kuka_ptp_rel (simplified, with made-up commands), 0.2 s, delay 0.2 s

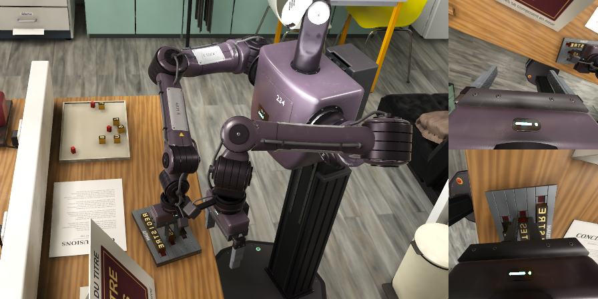R joints 98 -3 -115 81 -66 12 -95, 453 64 858, 0 0 -100, 100 -1 0, 21. L joints 157 45 -147 101 -82 40 127, 457 334 1126, 0 0 -100, 0 -100 0, 110. Torso joints 715. Base. Camera 881 973 2029, -41 -65 -64, -89 45 10

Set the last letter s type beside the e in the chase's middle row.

R: PTP_REL {A1 -0.19, A2 -0.07, A3 -0.13, A4 -0.18, A5 0.12, A6 -0.06, A7 -0.09}
R: GRIP(0.2)
L: PTP_REL {A1 -0.04, A2 -0.03, A3 0.00, A4 -0.05, A5 0.01, A6 0.01, A7 -0.02}
